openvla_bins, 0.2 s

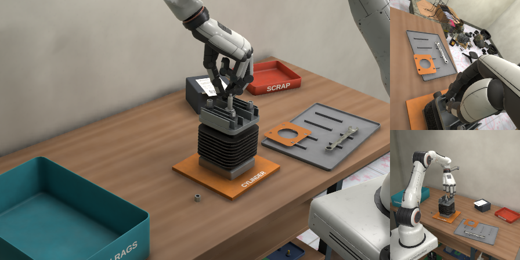R 76 -101 1605, -4 88 48, 100 2 4, 1, tips 22 54 176, 34 76 178, 9 77 177, -14 59 80, -31 59 73. Base. Camera 904, 2 -87 -49

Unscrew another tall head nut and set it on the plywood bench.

128 128 128 132 58 88 0 128 128 128 128 128 128 128 128 128 128 129 127 128 128 128 128 128 128
